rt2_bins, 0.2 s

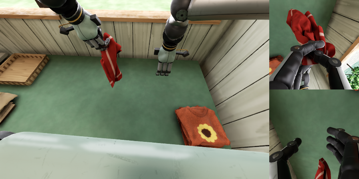R 549 -109 231, 14 0 -99, -99 0 -14, 60, tips 0 -40 145, 23 38 146, 0 38 146, -23 38 147. L 531 178 377, 44 -21 -87, 90 13 42, 0, tips 0 -5 140, 23 13 139, 0 -18 151, -23 9 140. Base. Head 5 57. Camera 125 6 651, 54 4 -84, 8 -100 0

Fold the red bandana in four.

0 128 128 128 128 128 128 132 128 128 128 128 128 128 128 128 128 128 128 128 128 128 128 128 128 128 255 128 128 128 128 128 128 128 128 128 128 128 128 128 128 128 128 128
